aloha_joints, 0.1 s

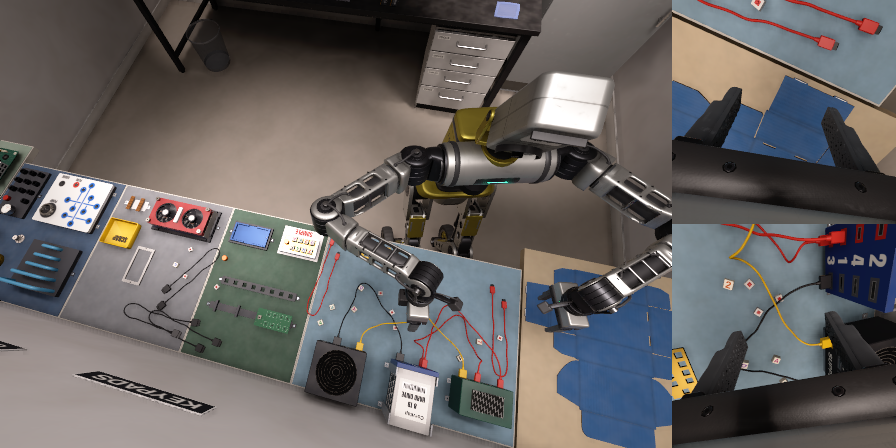R joints 103 59 -85 112 90 -93 -30, 451 -251 1053, 27 1 -96, 95 -14 27, 77. L joints 101 39 -94 104 92 -87 -31, 457 141 993, 13 -1 -99, -99 9 -13, 79. Torso joints 393. Base. Camera 511 -416 1935, -35 -4 -94, 2 100 -5
[1.759, 0.684, -1.633, 1.816, 1.614, -1.525, -0.533, 0.72, 1.803, 1.035, -1.487, 1.948, 1.575, -1.619, -0.522, 0.70, 0.393, 0.000, 0.000, 0.000]

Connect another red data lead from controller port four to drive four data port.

[1.740, 0.654, -1.629, 1.778, 1.629, -1.536, -0.691, 0.67, 1.796, 1.042, -1.481, 1.931, 1.588, -1.630, -0.679, 0.70, 0.393, 0.000, 0.000, 0.000]
